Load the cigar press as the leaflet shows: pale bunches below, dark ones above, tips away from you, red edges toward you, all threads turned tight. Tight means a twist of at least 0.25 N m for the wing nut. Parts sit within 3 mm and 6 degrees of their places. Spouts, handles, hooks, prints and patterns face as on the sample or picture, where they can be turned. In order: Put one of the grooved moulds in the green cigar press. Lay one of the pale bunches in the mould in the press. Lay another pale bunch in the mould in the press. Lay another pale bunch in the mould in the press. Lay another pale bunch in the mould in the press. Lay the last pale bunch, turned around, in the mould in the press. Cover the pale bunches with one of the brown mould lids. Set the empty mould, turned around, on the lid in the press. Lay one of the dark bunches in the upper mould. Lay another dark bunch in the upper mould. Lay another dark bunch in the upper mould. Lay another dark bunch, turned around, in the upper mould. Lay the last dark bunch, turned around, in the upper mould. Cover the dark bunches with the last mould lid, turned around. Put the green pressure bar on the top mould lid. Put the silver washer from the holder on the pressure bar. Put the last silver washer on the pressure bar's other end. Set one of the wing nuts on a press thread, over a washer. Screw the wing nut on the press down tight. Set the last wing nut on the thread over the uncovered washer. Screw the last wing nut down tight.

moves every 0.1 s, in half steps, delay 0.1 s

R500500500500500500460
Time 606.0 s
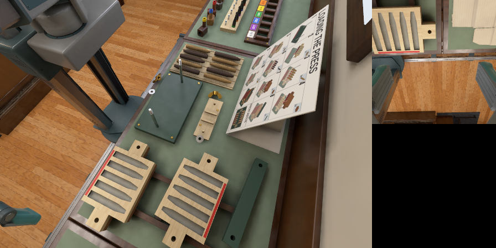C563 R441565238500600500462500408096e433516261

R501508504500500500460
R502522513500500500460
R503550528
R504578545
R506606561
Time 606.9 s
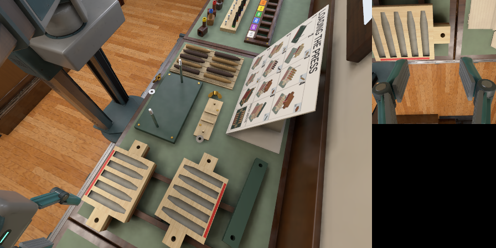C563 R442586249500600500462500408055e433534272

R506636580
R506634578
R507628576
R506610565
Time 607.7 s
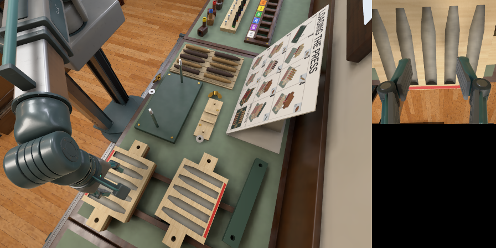C563 R444622271500600500462500408054e434565294

R499504502
hold
hold
R499506502
R499516502500502500500
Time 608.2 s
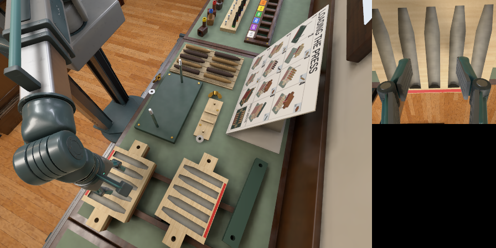C563 R444624272500600500462500408054e434567294

R499530502
R500542500
R500542500
R500534500
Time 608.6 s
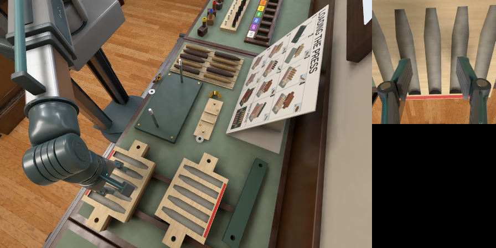C563 R444628272500600500461500408054e434570295

R500520500
R500510500501500498460
R500506500501500498460
R500502500500500500460
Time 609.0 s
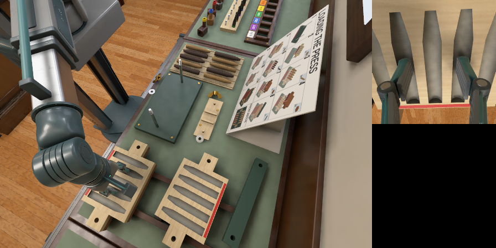C563 R444632272500600500461500408054e434573295

hold
hold
hold
R500500500500500500460
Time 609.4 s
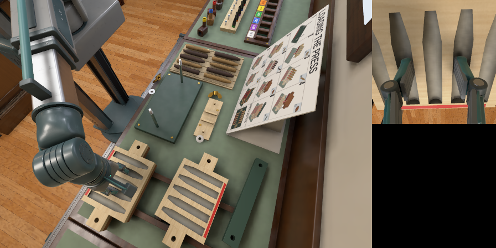C563 R444632272500600500461500408045e434573295

R500500500500500500490
R500500500500500500490
R500500500500500500490
R500498500
R503490497
R511478493500496500500
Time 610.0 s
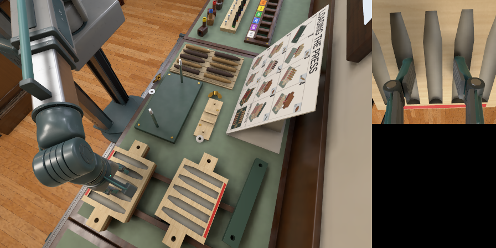C563 R444632272500600500461500408045e434573295

R533452481500492500500
R557430468500486500500
R583410451500480500500
R601400442500476500500
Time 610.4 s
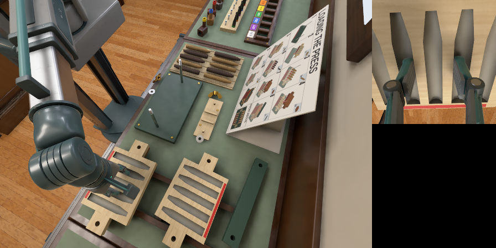C563 R448626270500600500464500407045e437569292

R611396437500474500500
R608400438500474500500
R592418450501478498500
R567438463501482498500
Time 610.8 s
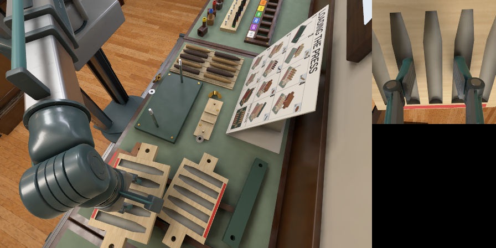C563 R464611260500600500477500403045e452556282

R541462477
hold
hold
hold
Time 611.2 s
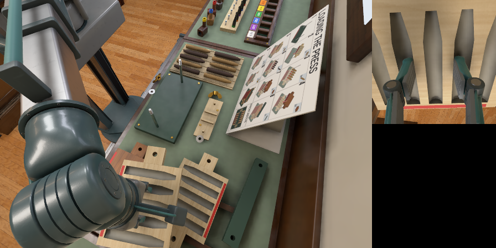C563 R472604255500600500484501401045e460549277

hold
hold
B500504499
B500512497
B500521494
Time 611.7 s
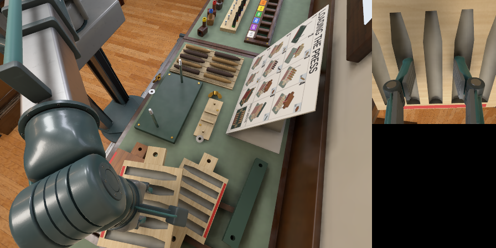C563 R473603255501600501484501401045e460549277

B500530492
B500538490
B500545488
B499552486
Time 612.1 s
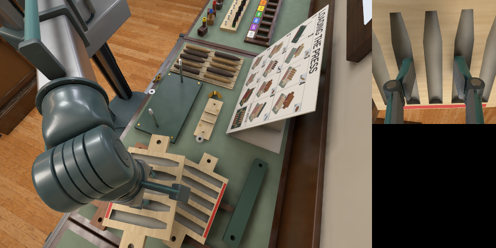C563 R474603265501600501482501402045e461549285

B498558484
B498563482
B497567482
B496570481
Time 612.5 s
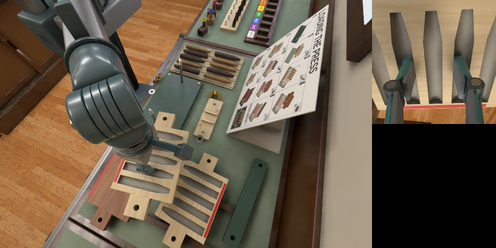C563 R476603284501600500477501403045e464549303

B495571481
B493572480
B492572480
B492571480
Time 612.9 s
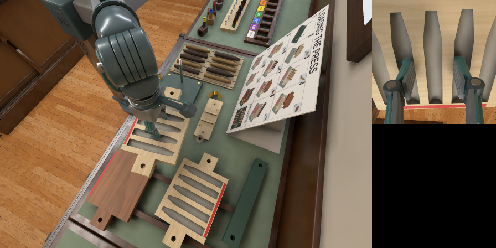C563 R478603307501600500471501404045e467549327

B491568481
B490564483
B490560484
B491554485
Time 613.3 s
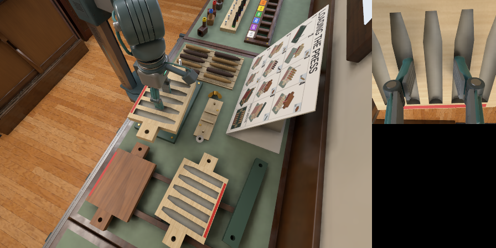C563 R479603329501600500466500406045e470549350

B491548486
B492541488
B493533491
B494525493
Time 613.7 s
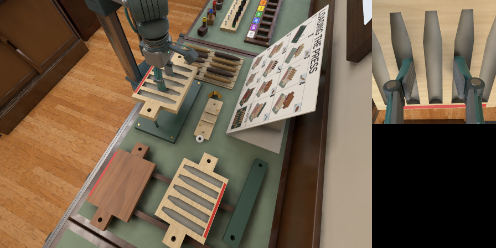C563 R480603345501600500463500407045e472549367

B496516495
B498508498
hold
hold
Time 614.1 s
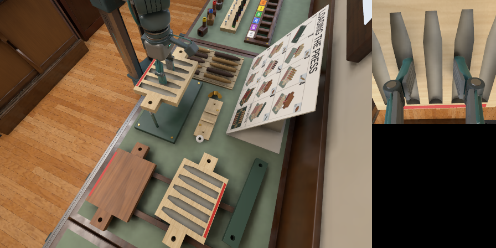C563 R481603350501600500462500408045e473549374

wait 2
R498498499
R497500497
R496502494
R494504494
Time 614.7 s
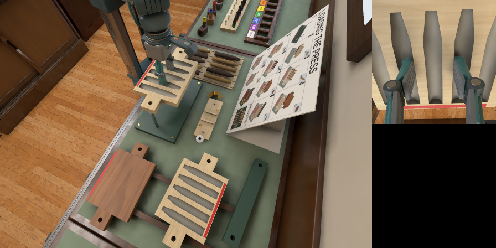C563 R481603350501600500462500408045e473549373

R494506494499502502500
R492508493
R494518494
R495530496
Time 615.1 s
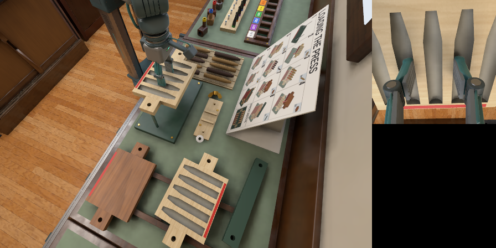C563 R480604349500600500461500408045e473550373

R499550497
R500566500
R500580500
R500588500
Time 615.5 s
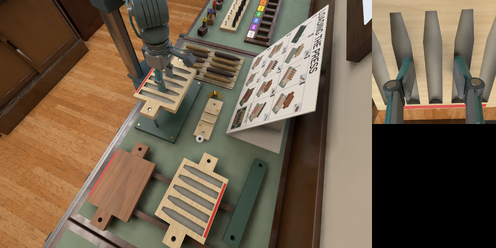C563 R479611348500600500461500408045e472556372

R500590500
R499590502
R499582502
R499570502
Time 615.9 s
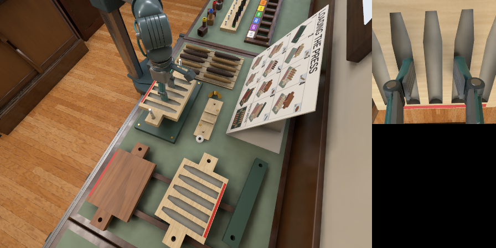C563 R479625348500600500461500408045e472568372

R500550500
R500532500
hold
R500508500500500500510
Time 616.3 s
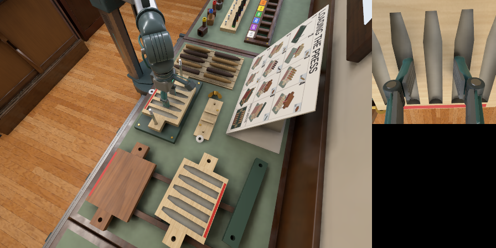C563 R479635348500600500461500408045e472576372

R500502500500500500508
hold
hold
R500498500
